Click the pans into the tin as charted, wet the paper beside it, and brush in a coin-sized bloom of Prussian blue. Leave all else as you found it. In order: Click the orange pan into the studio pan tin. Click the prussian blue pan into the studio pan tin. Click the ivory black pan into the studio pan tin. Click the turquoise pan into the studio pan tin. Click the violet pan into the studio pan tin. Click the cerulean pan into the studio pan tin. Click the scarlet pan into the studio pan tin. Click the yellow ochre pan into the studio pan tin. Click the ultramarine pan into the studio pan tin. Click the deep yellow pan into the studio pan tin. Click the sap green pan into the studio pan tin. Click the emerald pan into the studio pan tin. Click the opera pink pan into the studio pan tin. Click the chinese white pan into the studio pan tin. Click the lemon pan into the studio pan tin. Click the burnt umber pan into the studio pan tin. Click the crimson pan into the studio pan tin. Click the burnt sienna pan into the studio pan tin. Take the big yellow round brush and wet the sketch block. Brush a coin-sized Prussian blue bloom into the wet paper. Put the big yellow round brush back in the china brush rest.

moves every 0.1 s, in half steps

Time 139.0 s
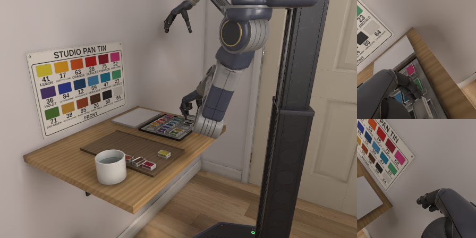C522 R499523593500600500402500518096t515488623i521606624m504606625r487607622l472604602e581520610 L515613539499600501586502448034t516478624i524429625m507429625r490457556l478458551e525585450

L499520499
L500520497500498500500
L500514497
L501512499
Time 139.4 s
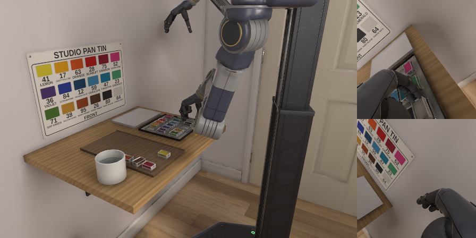C522 R499523593500600500402500518096t515488623i521606624m504606625r487607622l472604602e581520610 L514617539499600501586502449034t516478624i524429625m507429625r490457556l478458551e525585449

L501512499
L503512497
L501514499
L501518499
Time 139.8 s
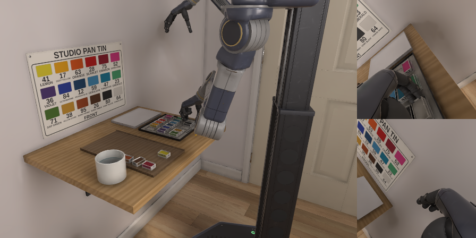C522 R500522593500600500402500518096t515488623i521606624m504606625r487607622l472604602e581520610 L514619539498600501586502449034t516479624i524430625m507429625r490457556l478458551e526585449

L503520497
L503520497
hold
hold
L501510496t501485497i499507499m500506499
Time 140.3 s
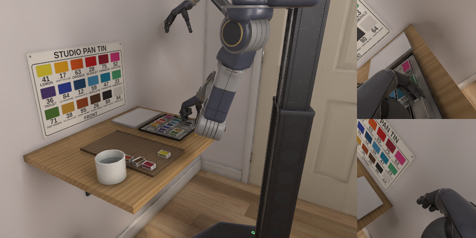C522 R500523593500600500402500518096t515488623i521606624m504606625r487607622l472604602e581520610 L515619539498600502586503449034t515479624i523430625m507430624r490457556l478458551e526585449

L503500497t500499500i500500501m500501500
L503498497t500502500i500499500m500499500
L503496497t500503500i500498500m500498500
L503494497t500503500i500496500m500496500
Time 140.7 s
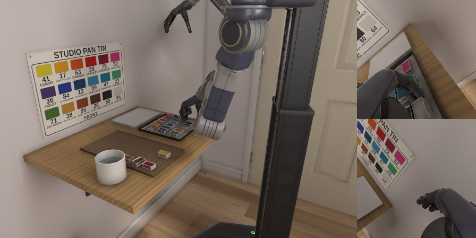C522 R499523593500600500402500518096t515488623i521606624m504606625r487607622l472604602e581520610 L514619539499600501586501449040t515482624i524428625m507427625r490457556l478458551e526585449

L503490497i500497500
L503480497t500502500r500501502l500501501
L501472496t500501500i500499500r500502504l500502504
L496464489t500499500i500499500m500499500r500504505l501503504
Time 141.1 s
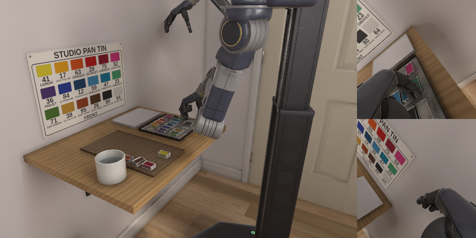C522 R499523593500600500402500518096t515488623i521606624m504606625r487607622l472604602e581520610 L515614539499600501586502449044t515484624i524425625m507425625r490458558l478460553e525585450

L493462478t500499500r500502506l501501505
L488472460i500499500r500500504
L481482443r500499503l500500503
L476490425r500500502
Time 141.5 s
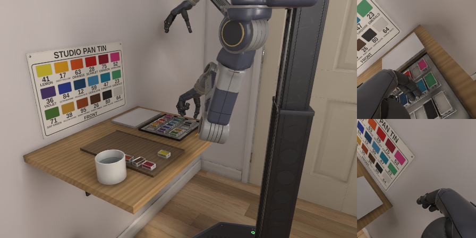C522 R499523593500600500402500518096t515488623i521606624m504606625r487607622l472604602e581520610 L511608529499600501586502449044t515483624i524424625m507424625r490459564l479461558e528587444

L472494414r500500502l500500502
L470498410500502500500r500500502
L469498411
L468498410
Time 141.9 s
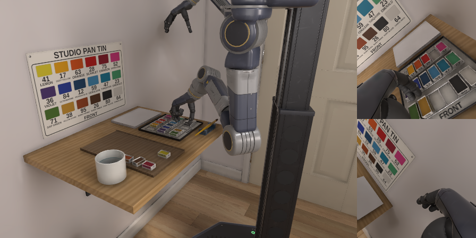C522 R499523593500600500402500518096t515488623i521606624m504606625r487607622l472604602e581520610 L504608510499600501586501448044t515483624i524424625m507424625r490459566l478460559e547589428

L468500410
L470500410
L470500410
L470502410
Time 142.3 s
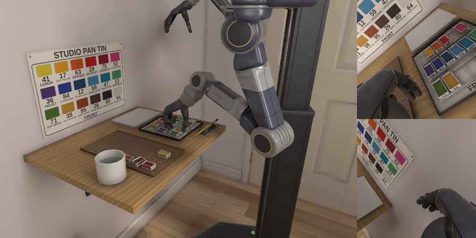C522 R499523593500600500402500518096t515488623i521606624m504606625r487607622l472604602e581520610 L497608490499600501586501448044t515483624i524424625m507424625r490459566l478460559e567584421

L469502411
L468502410
L469502411499502501500
L474504421
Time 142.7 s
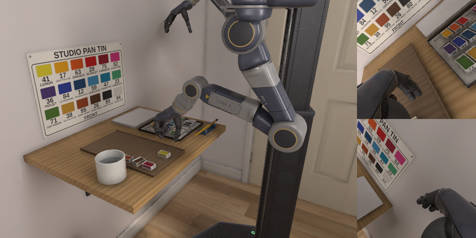C522 R499523593500600500402500518096t515488623i521606624m504606625r487607622l472604602e581520610 L491608473499600501585501448044t515483624i524424625m507424625r490459566l478460559e577580421

L479506436
L484512454
L491514471
L498510485
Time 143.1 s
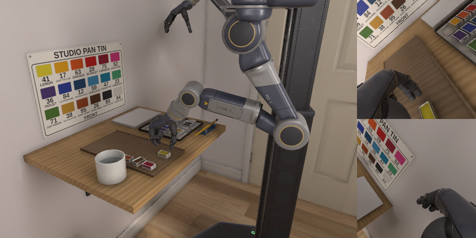C522 R499523593500600500402500518096t515488623i521606624m504606625r487607622l472604602e581520610 L487611463499600501585502448044t515483624i524424625m507424625r490459566l478460559e579579422

hold
hold
L501500499
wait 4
L500500497
hold
hold
hold
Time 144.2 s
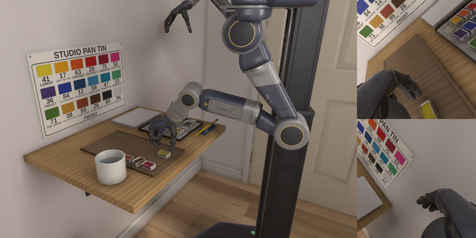C522 R499523593500600500402500518096t515488623i521606624m504606625r487607622l472604602e581520610 L487611463499600500585501448044t515483624i524424625m507424625r490459566l478460559e579579423

L501514499
L501528499501498501500
L501528499
L503524497
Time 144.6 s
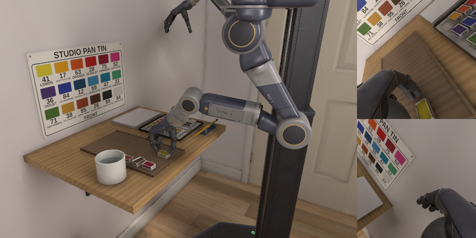C522 R499523593500600500402500518096t515488623i521606624m504606625r487607622l472604602e581520610 L487616463498600501586502448044t515483624i524424625m507424625r490459566l478460559e581578422

L501516499
L501508499
L501502499
hold
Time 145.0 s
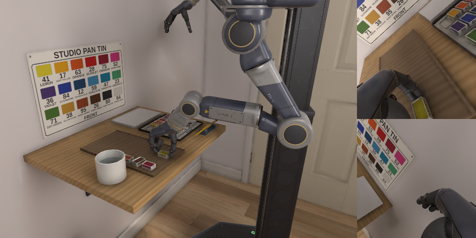C522 R499523593500600500402500518096t515488623i521606624m504606625r487607622l472604602e581520610 L487618463498600501586502448044t515483624i524424625m507424625r490459566l478460559e581577422

hold
Lt500496500i500504500m499504500
Lt500495500i500505500
Li500505500m500504500
Lt500501500i500505500m500504500
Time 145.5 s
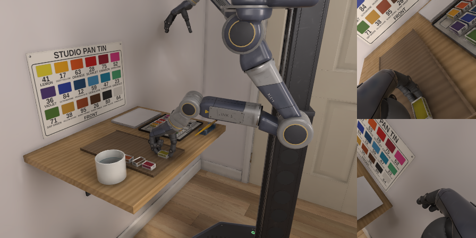C522 R499523593500600500402500518096t515488623i521606624m504606625r487607622l472604602e581520610 L487618463498600501586502448038t515480624i524427626m506427625r490459566l478460559e582577422

Lt500495499i500503499m500502499
Lt501483497i499507498m500506498r500500498l501500498
Lt503472493i499511497m500510497r500500497
Lt503471492i499513497m500512496l501500497
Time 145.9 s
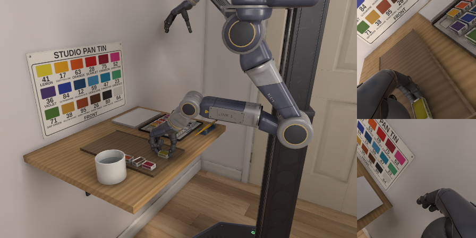C522 R499523593500600500402500518096t515488623i521606624m504606625r487607622l472604602e581520610 L487618463498600501586502448035t515479624i524429625m506428625r490459564l479460558e582577422

L501498499t503472492i498515497m499513496r500500497
L501490499m499514496r500500497l500500498
L500478500i498515496l500500498
L496466507t503472491r500500497l500500498
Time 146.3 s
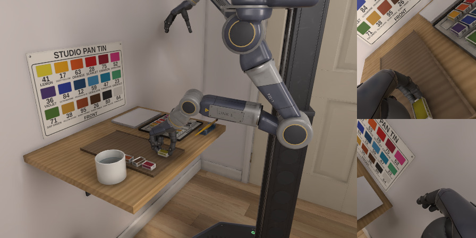C522 R499523593500600500402500518096t515488623i521606624m504606625r487607622l472604602e581520610 L487616463498600501586502448034t515478624i523429626m506429625r490460561l479460555e581578422

L494460519
L490468539t503471491r500499497l500499498
L485480556
L479488575
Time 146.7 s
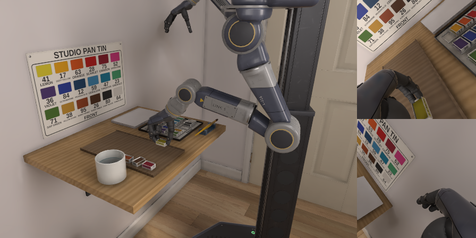C522 R499523593500600500402500518096t515488623i521606624m504606625r487607622l472604602e581520610 L484609471498600501586502448034t515478624i523429625m506429625r491459558l479460553e573582423

L474494587r499499498l500499498
L473496591
L476498591501500499500
L476498591
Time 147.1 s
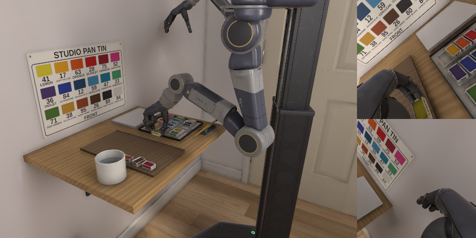C522 R499523593500600500402500518096t515488623i521606624m504606625r487607622l472604602e581520610 L478609491499600501586501449034t515478624i523429625m506429625r490458556l478459551e554588428

L474500589
L473500591
L474502589
L479506578
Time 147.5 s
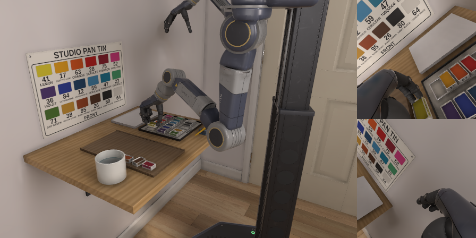C522 R499523593500600500402500518096t515488623i521606624m504606625r487607622l472604602e581520610 L472609512499600501586501449034t515478624i523429625m506429625r490458556l478459551e535588437

L484510563501500501500
L489516543
L493520526
L498514511
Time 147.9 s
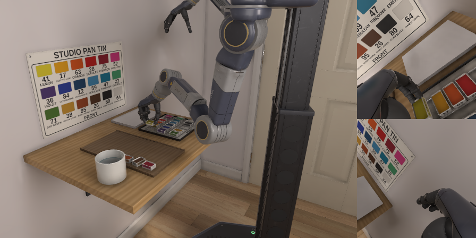C522 R499523593500600500402500518096t515488623i521606624m504606625r487607622l472604602e582520610 L469613523499600501586501449034t515478624i523429625m506429625r490458556l478459551e527587442

hold
hold
L503498497
hold
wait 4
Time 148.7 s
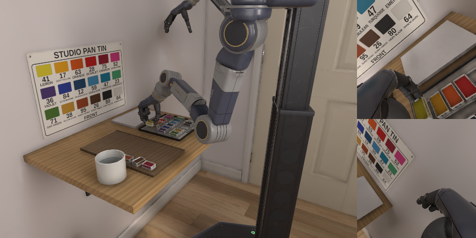C522 R499523593500600500402500518096t515488623i521606624m504606625r487607622l472604602e582520610 L469613523499600501586502449034t515478624i523429625m506429625r490458556l478459551e527587442

L501508499
L500518497
L500520497
L500516497
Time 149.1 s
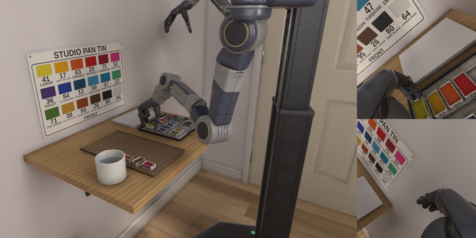C522 R499523593500600500402500518096t515488623i521606624m504606625r487607622l472604602e582520610 L469616523499600501586502449034t515478624i523429625m506429625r490458556l478459551e528587442

L503512497
L503512497
L501512499
L501514499
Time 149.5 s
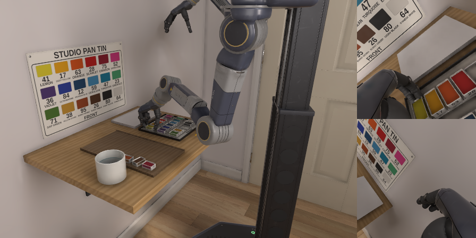C522 R499523593500600500402500518096t515488623i521606624m504606625r487607622l472604602e582520610 L469619523498600501586502449034t515478624i523430625m506429625r490458556l478459551e529587442

L503520497
L503522497
L501522496
hold
hold
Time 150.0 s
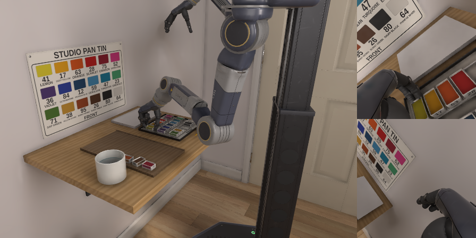C522 R500523593500600500402500518096t515488623i521606624m504606625r487607622l472604602e581520610 L469619523498600502586503449034t515479624i523430625m506430624r490458556l478459551e529587441

L502512494t501485497i499507499m500506499r500499500
L504502496t500499500i500500501m500500501r500500499
L504500496t500502500i500499500m500499500r500501500
L504498496t500503500i500498500m500498500r500501500
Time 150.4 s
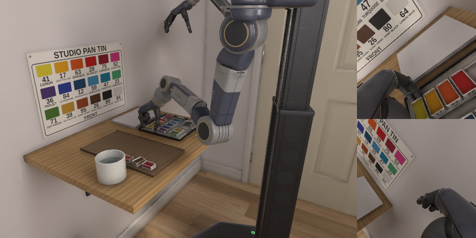C522 R499523593500600500402500518096t515488623i521606624m504606625r487607622l472604602e581520610 L469619523498600501586502449037t515480624i523429626m506429625r490458556l478459551e529587442

L504494496t500503500i500497499m500497499
L503490497t500503500i500497500r500499500
L501480499m500498500
L500470497i500499500m500499500
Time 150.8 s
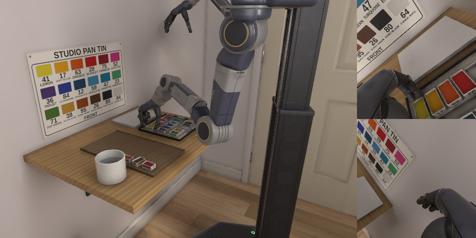C522 R499523593500600500402500518096t515488623i521606624m504606625r487607622l472604602e582520610 L469617523499600501586502449044t515484624i524425625m506425625r490458556l478459551e528587442

L499464492500504500500r500500503l500500503
L500462484500508500500t500499500i500499500m500499500r500501504l500501503
L501470474500516500500r500502507l501502506
L501482463500524500500l500501503
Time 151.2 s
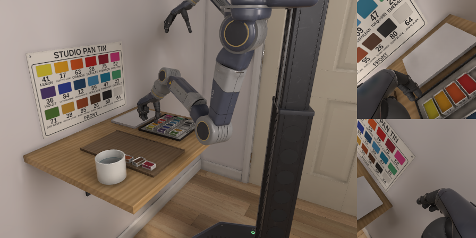C522 R499523593500600500402500518096t515488623i521606624m504606625r487607622l472604602e581520610 L469609520499600501582502443044t515484624i524424625m506424625r490459560l478460554e528587441

L500490452500530500500r500500504l500500503
L499494443500536500500r500500502l500500502
L498496442500538500500r500500502
L498498442500538500500r500500502
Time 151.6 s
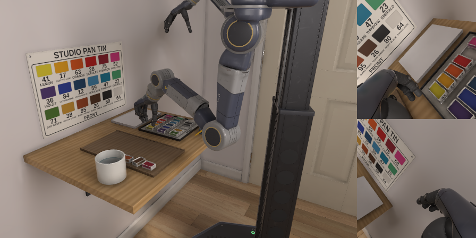C522 R499523593500600500402500518096t515488623i521606624m504606625r487607622l472604602e582520610 L468608510499600501568502426044t515483624i524424625m506424625r490460564l478460558e534588436

L498498442500540500500l500500501
L498498442500540500500
L499500441500538500500
L499500441500538500500
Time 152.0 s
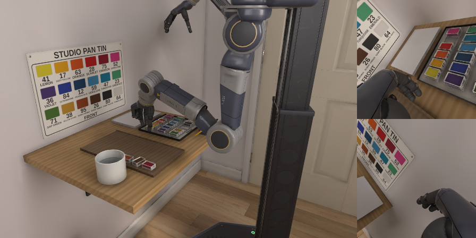C522 R499523593500600500402500518096t515488623i521606624m504606625r487607622l472604602e582520610 L468608496499600502540502408044t515483624i524424625m506424625r490460566l478460559e536589434

L498500442499538499500l501501501
L498500442499538499500
L498498442500538500500
L498500442500538500500
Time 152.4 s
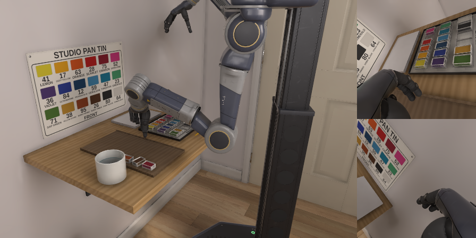C522 R499523593500600500402500518096t515488623i521606624m504606625r487607622l472604602e582520610 L467608484500600502512502401044t515483624i524424625m506424625r490460566l479461560e533588434

L498500442500538500500
L501500442499538499500
L499500441499540499500
L498500442500538500500
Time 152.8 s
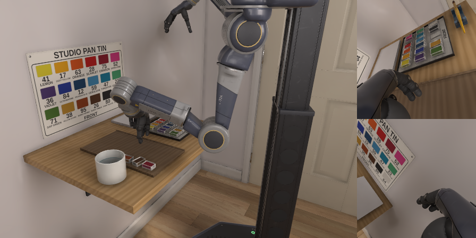C522 R499523593500600500402500518096t515488623i521606624m504606625r487607622l472604602e582520610 L467608472501600502482502402044t515483624i524424625m506424625r490460566l479461560e526587433

L498500448500534500500
L499498453500532500500e470490479
L497498455499532501500e468486448
L498502451499532501500e468480424
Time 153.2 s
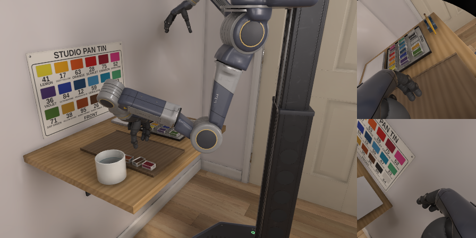C522 R499523593500600500402500518096t515488623i521606624m504606625r487607622l472604602e582520610 L466608461500600502458502409044t515483624i524424625m506424625r490460566l479461560e520585427

L500504449499532499500e471476421
L501506453500528497500e475474432
L502508462501524499500e481476446
L501512472500518500500e488484465
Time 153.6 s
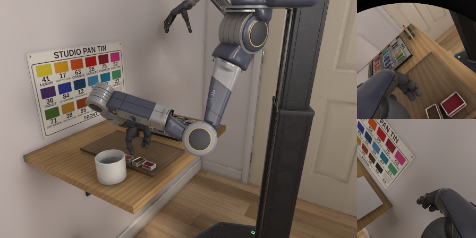C522 R499523593500600500402500518096t515488623i521606624m504606625r487607622l472604602e582520610 L466609452501600501441502419044t515483624i524424625m506424625r490460566l479461560e515580412

L502514483500510500500e493490483
L501508493500504500500e495496493
hold
hold
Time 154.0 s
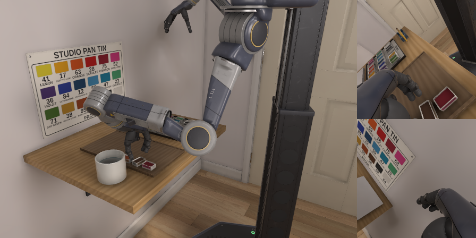C522 R499523593500600500402500518096t515488623i521606624m504606625r487607622l472604602e582520610 L466611449501600501436502424044t515483624i524424625m506424625r490460566l479461560e514579409

hold
L526500528509502492500e507500495
L547502552516502488500e515500489
L538510539511500491500e512500489
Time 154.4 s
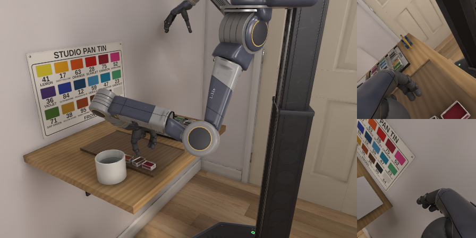C522 R499523593500600500402500518096t515488623i521606624m504606625r487607622l472604602e582520610 L472612457507599508435511425044t515483624i524424625m506424625r490460566l479461560e516579408

L515518513504500496500e504498490
L503518500e498496490
L501512499e498496490
L506506502e501496493
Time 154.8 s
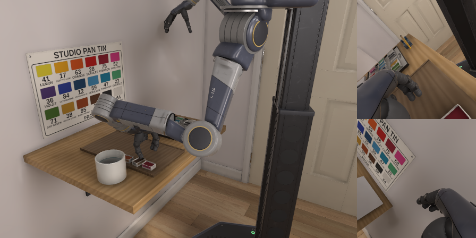C522 R499523593500600500402500518096t515488623i521606624m504606625r487607622l472604602e582520610 L473615458508599509435512425044t515483624i524424625m506424625r490460566l479461560e517578406

L510502506e502498494
L512500511e502498494
L512498511e501498493
L506498505e498496490
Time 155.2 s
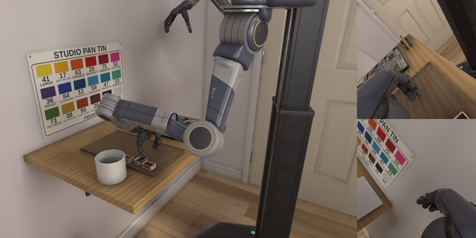C522 R499523593500600500402500518096t515488623i521606624m504606625r487607622l472604602e582520610 L475615460508599509435512425044t515483624i524424625m506424625r490460566l479461560e517578405

L503496500e495492488
L501488499e493490486
L498480493499500501500e489486482
L477480469493500507500e474468463
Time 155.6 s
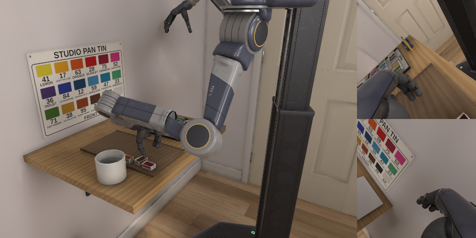C522 R499523593500600500402500518096t515488623i521606624m504606625r487607622l472604602e582520610 L474612459507599508435510425044t515483624i524424625m506424625r490460566l479461560e516576402

L455486445485500514500e468458458
L466494457489500509500
hold
hold
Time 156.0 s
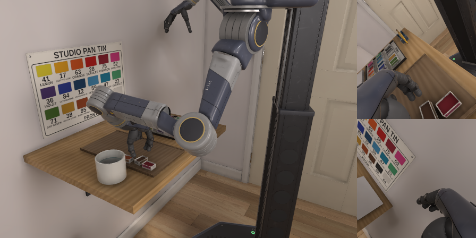C522 R499523593500600500402500518096t515488623i521606624m504606625r487607622l472604602e582520610 L468611452502600502435502424044t515483624i524424625m506424625r490460566l479461560e511570396

L503498500
hold
hold
L500514497
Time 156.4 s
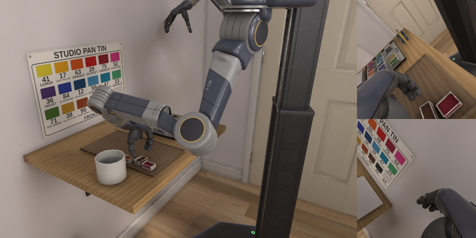C522 R499523593500600500402500518096t515488623i521606624m504606625r487607622l472604602e582520610 L468611452502600502435502424044t515483624i524424625m506424625r490460566l479461560e512570396

L500528497499502501500
L501530499
L503524500
L503516500
